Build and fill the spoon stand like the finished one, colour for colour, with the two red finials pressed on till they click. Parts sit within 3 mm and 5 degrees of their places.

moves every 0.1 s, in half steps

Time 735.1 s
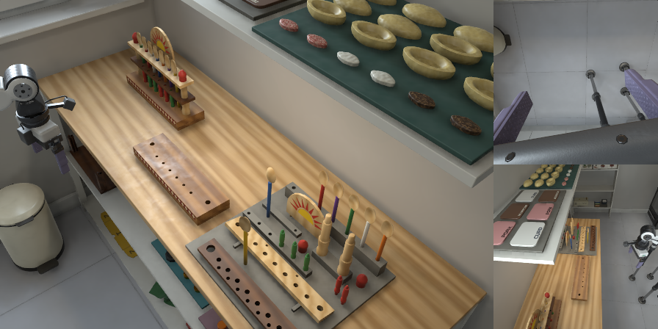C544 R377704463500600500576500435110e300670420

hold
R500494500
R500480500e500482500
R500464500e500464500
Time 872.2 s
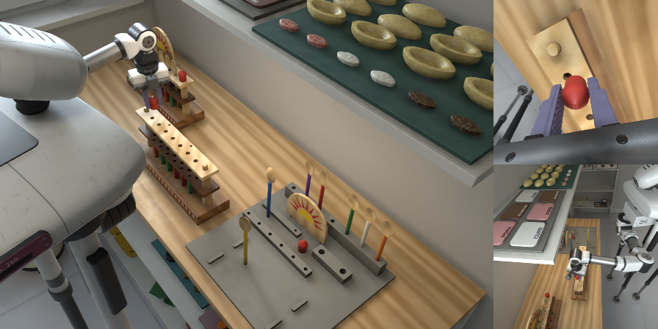C544 R426720545501600500591499541029e362677483

R448516547502508501500
R466514533501506503500
R484508517
R495502506
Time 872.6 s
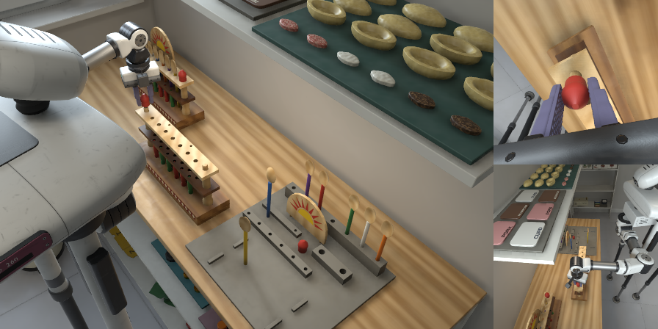C544 R420722551500600500592500538029e361679483

R500500500
hold
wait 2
R500506500
R500512500499500497500
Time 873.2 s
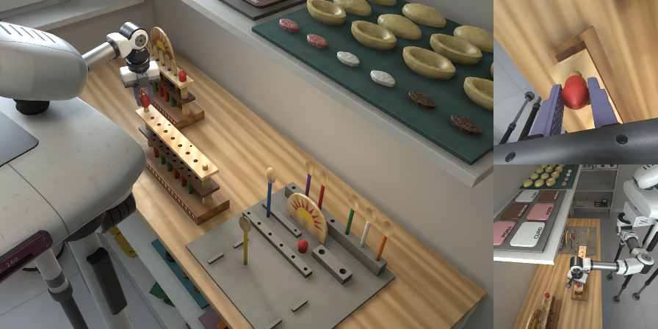C544 R420723551500600500592500538029e361679483

R500516500
R500514500
R500514500
R500514500
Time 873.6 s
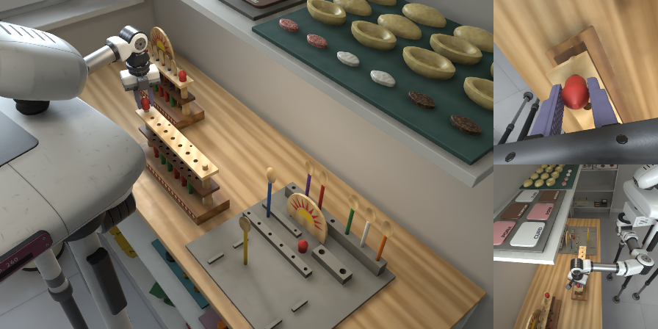C544 R420726551501600500592499538029e361681483

R500516500
R500514500
R500508500
hold
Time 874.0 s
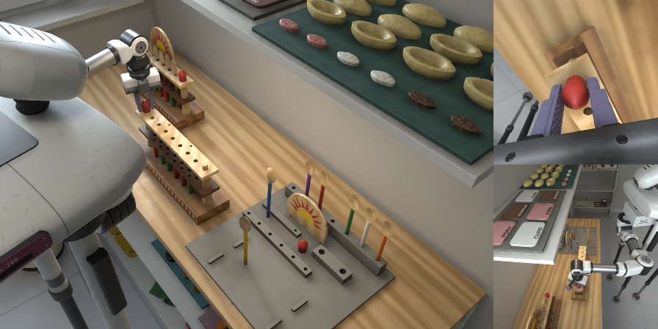C544 R420728551501600500592499538029e361682483

hold
R500508500
R500514500
R500518500
R502522501
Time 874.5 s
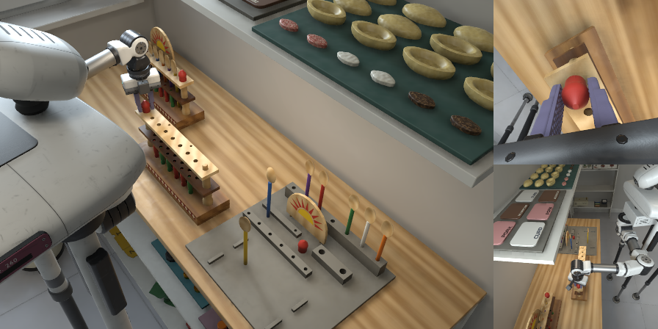C544 R420729551501600500592499538029e361682483

R502524501
R500526500
R500524500
hold
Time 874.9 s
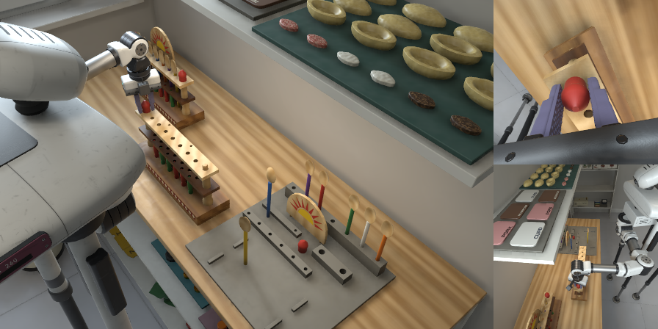C544 R420730551501600501592499538029e360683483

hold
R502512501
R502502501
R500496500
R500492500
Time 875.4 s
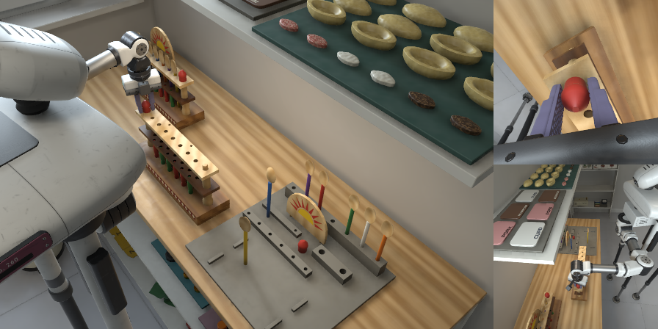C544 R420730551501600500592500538029e361682483

hold
R500494500
hold
hold
R500500500
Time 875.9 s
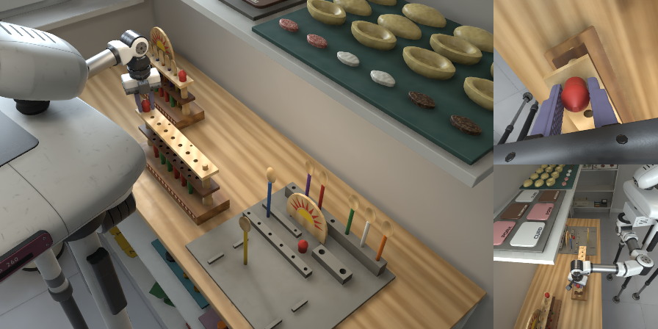C544 R420729551501600500592499538029e361682483

R500502500
R500504500
R500504500500500500512
hold
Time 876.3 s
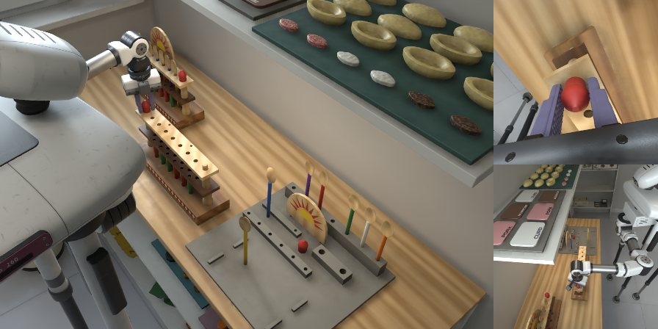C544 R420730551501600500592499538029e361682483

hold
hold
hold
hold
R500496500
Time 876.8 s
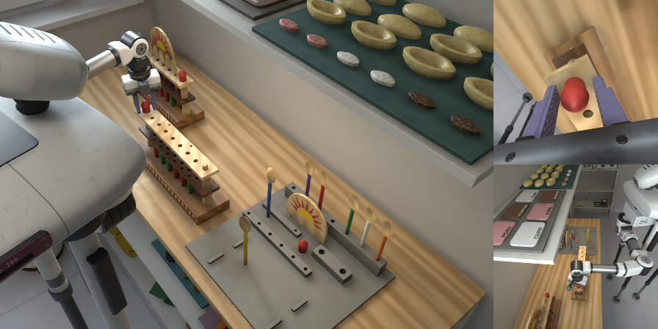C544 R420730551501600500592499538041e361682483

R500478500
R500456500
R501438498
R507432494500502500507
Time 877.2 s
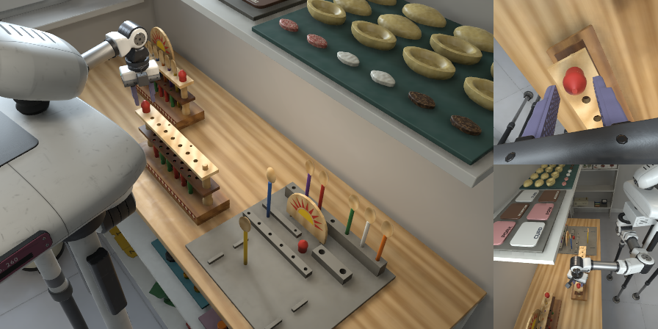C544 R420720551501600500592499538041e361678483

R526440476500508500500e508446493
R549456454501514498500e505448489
R570480433501522498500e503468493
R584500419501528498500e505494502
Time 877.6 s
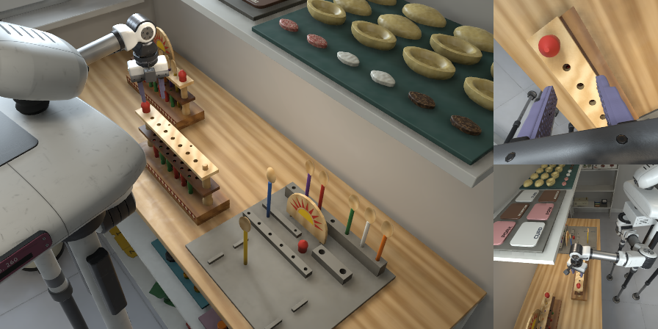C544 R431712540501600501596499526048e363669481

R594512413500532496500e510506511
R595516411500536496500
R592518412500538496500
R592520412502540495500
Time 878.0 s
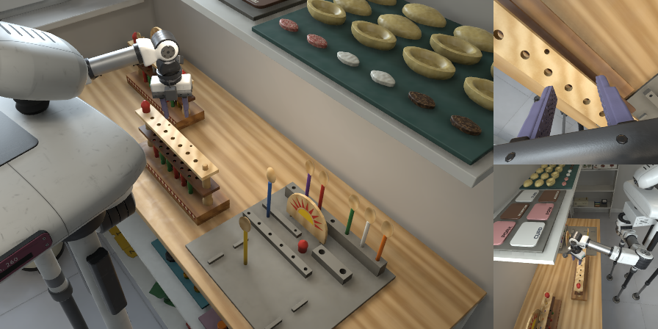C544 R451716522504600501600496500048e366670485

R592522412502542495500
R592524412502546495500
R591526414502548495500
R591526414502548495500
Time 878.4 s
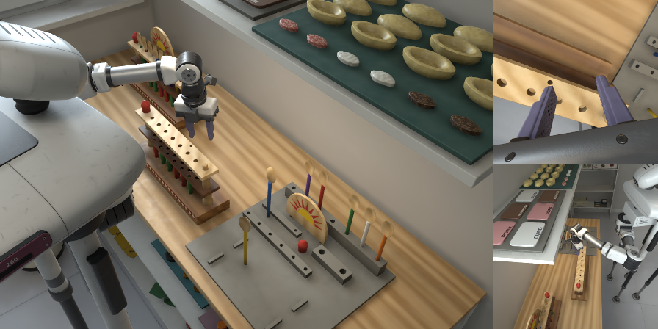C544 R470721504508600501594493467048e375673492

R589526413502548495500
R589528413505548494500
R589530413505548494500
R591532414507548494500
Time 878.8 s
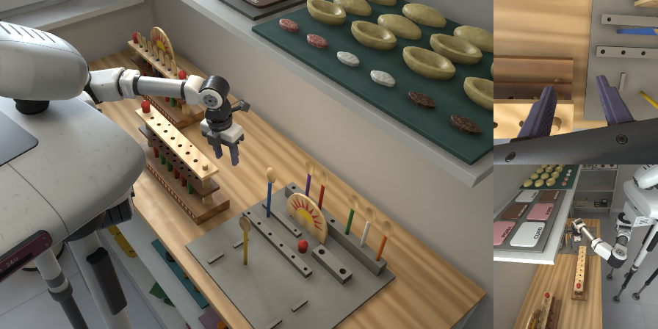C544 R489727486512599501577492437048e391676501

R590532415507546494500
R589534415507546494500
R589534415507544494500
R589536415506542496500
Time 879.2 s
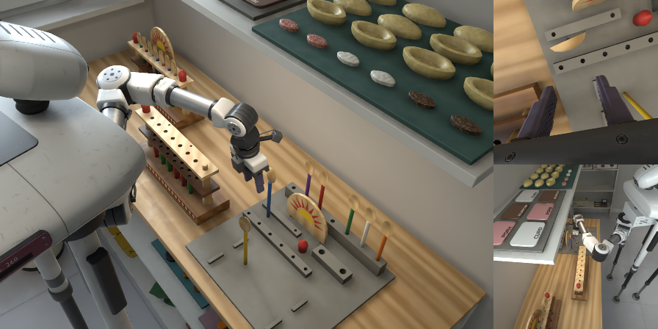C544 R508734468516599502552494415048e414677507

R591542420506540496500
R593550425507538494500
R592560436507536494500
R587570447506532496500
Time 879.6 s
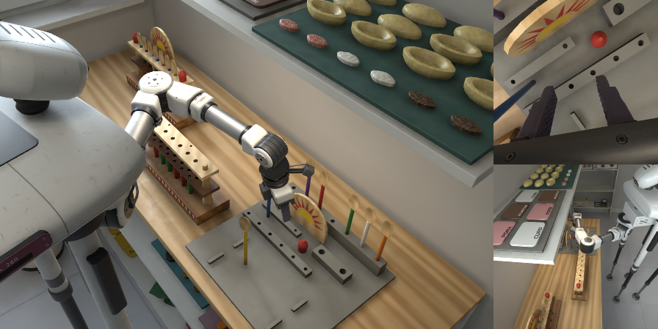C544 R528745453519598502527497404048e441681506

R576570457505526498500
R563564467503520497500
R547550477502512496500
R531538485502508496500
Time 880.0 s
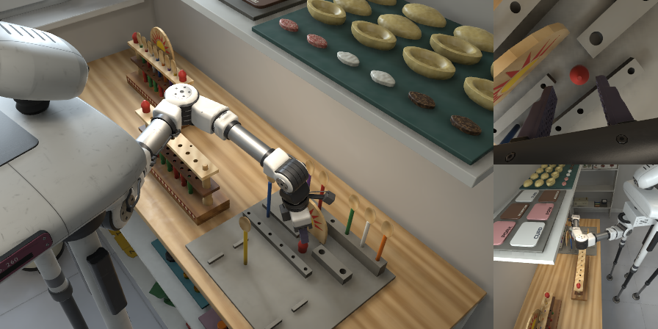C544 R540758446520598502514499401048e457688502

R514520493
R504508500
hold
hold
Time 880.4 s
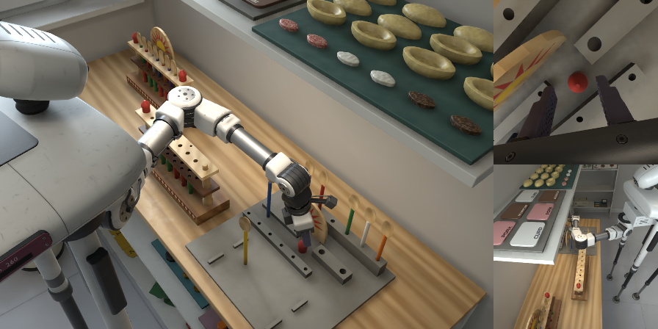C544 R541760446521598502513500401048e458689501

R500510500
R500524500
R500538500
R500546500
